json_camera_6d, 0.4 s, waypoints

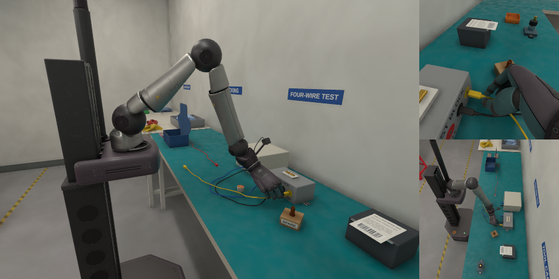R 265 208 763, 52 76 39, 30 26 -92, 0, tips 15 37 124, 16 53 126, 7 43 73, -10 40 65, -22 39 59. Base. Camera 444, 1 -96 -27
{"arm": {"position": [0.265, 0.208, 0.763], "rotation": [0.798, -0.594, 0.099, 0.305, 0.258, -0.917], "gripper": 0.000, "thumb": [0.015, 0.037, 0.124], "index": [0.016, 0.053, 0.126], "middle": [0.007, 0.043, 0.073], "ring": [-0.010, 0.040, 0.065], "little": [-0.022, 0.039, 0.059]}, "base": [0.000, 0.000, 0.000]}

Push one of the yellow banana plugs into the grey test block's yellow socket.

{"arm": {"position": [0.270, 0.206, 0.767], "rotation": [0.798, -0.594, 0.099, 0.305, 0.258, -0.917], "gripper": 0.000, "thumb": [0.017, 0.059, 0.115], "index": [0.021, 0.029, 0.115], "middle": [0.007, 0.043, 0.069], "ring": [-0.010, 0.040, 0.061], "little": [-0.021, 0.040, 0.055]}, "base": [0.000, 0.000, 0.000]}
